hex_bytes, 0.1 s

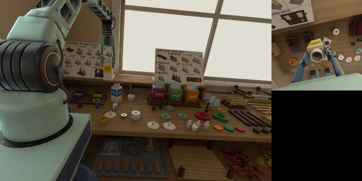R -176 162 906, 1 100 -1, 100 -1 8, 55. Base. Camera 1289, 3 35 94, 100 -8 0

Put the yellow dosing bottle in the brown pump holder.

84A72B8F67FC809833ABC800800800
